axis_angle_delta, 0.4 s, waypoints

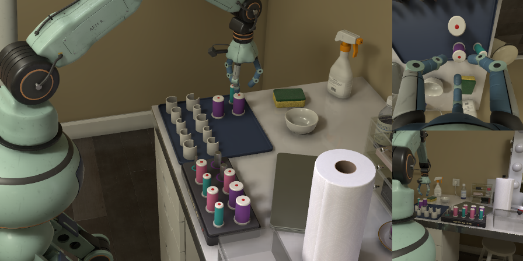R 566 228 112, -1 -1 -100, 55 84 -1, 46, tips 0 -31 147, 27 15 147, -27 16 147. Base. Camera 88 -1325 1101, 17 79 -58, 98 -22 0

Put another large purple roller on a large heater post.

position: 0.0 0.4 -3.1; rotation: 0.68 -0.62 0.39 0.4; gripper: 4.7; thumb: 0.0 0.0 0.0; index: 0.1 0.0 0.0; middle: -0.1 0.1 0.0
base: 0.0 0.0 0.0
